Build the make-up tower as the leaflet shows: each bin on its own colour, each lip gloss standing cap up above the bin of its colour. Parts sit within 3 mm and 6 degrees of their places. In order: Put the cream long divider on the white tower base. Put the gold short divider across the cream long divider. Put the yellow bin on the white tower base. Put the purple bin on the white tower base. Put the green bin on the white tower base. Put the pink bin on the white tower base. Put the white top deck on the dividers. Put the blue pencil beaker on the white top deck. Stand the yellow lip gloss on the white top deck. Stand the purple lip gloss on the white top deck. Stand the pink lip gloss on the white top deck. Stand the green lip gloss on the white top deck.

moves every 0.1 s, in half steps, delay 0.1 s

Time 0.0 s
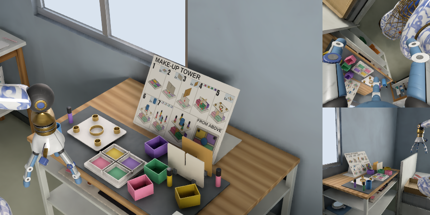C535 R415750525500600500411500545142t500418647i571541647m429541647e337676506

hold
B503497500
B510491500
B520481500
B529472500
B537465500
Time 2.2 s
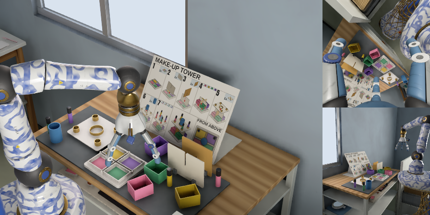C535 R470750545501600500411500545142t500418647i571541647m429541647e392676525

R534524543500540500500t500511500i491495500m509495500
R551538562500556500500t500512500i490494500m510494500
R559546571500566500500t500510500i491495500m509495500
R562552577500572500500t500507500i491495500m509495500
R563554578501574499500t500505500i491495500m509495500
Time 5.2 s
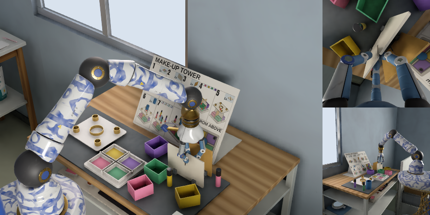C535 R516802600500600500567500574013t500482647i511506647m489506647e442706588

Rt500505500i495497499m506497499
Rt500505500i494497499m506497499
Rt500506497i492495495m508495495
Rt500517490i479488484m521487484
Rt500526482i469481470m531481470
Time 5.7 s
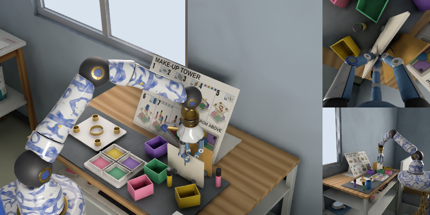C535 R516802600500600500567500574004t500486647i507504647m493504647e442706588

Rt500528480i467481467m533481467
hold
Rt500527482
hold
R500492500
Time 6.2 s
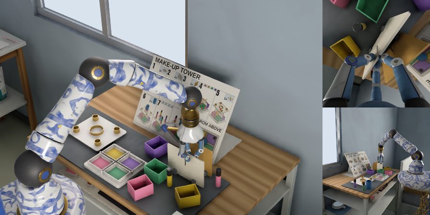C535 R516802600500600500567500574000t500489645i505503645m495503645e442706588

R500468500
R497436500
R486408503
R469394508
R438408517e434448487
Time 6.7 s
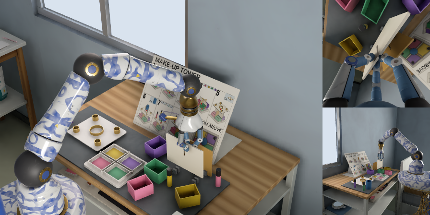C535 R513785600501600500567499574000t500489645i505503645m495503645e436699584

R409432525
R391460532
R384480533
R381500533
R378512533
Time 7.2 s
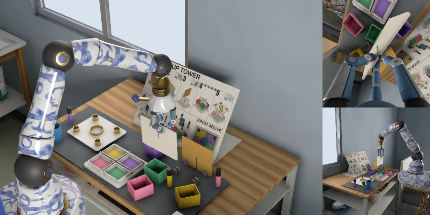C535 R489775607501600501567499574000t500489645i505503645m495503645e419688580

R381524533
R384532533
R390544531e456488487
R401552528
R428552521
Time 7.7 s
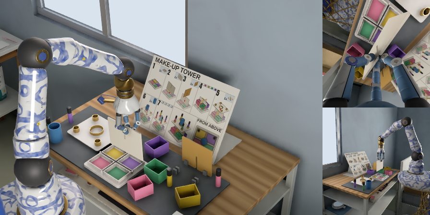C535 R457785616501600500567499574000t500489645i505503645m495503645e402681573

R458546511
R482528504
hold
hold
hold
